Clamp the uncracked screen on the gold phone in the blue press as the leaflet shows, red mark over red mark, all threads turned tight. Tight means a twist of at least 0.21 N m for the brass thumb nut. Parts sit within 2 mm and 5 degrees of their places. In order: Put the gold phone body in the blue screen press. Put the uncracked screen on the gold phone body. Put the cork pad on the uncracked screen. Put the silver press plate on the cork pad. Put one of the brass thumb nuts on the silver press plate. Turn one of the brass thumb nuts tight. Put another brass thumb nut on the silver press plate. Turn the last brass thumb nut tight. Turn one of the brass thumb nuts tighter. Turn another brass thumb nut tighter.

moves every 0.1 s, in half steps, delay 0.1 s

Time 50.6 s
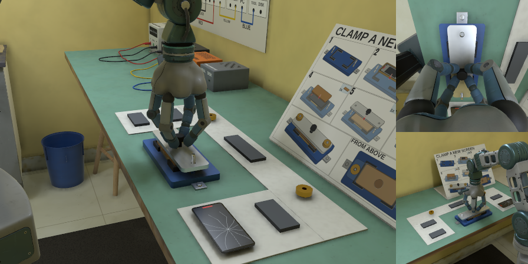C522 R491579442500600500592500462024t500478657i522500657m500521657r479500657e432483426

Rt500495501i505500500m500506500r494500500
hold
hold
R504500502
R504490500
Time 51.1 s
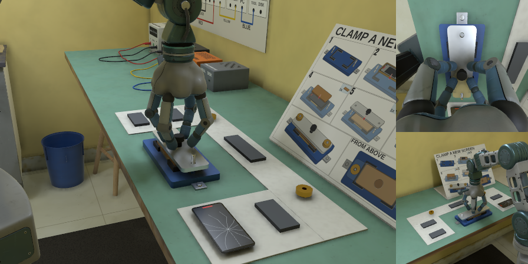C522 R491579442500600500592500462038t500471657i528500657m500529657r471500657e432483426

R507474499
R521458491500486500500
R543450479500464500500
R566454466499438502500
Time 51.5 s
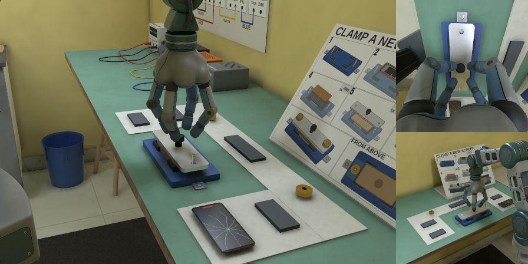C522 R493572440501600500595499468038t500471657i528500657m500529657r471500657e432482425

R578472458499418502500
R582490458499408502500
R583502456500404500500e541514480
R583512456500404500500e542514476
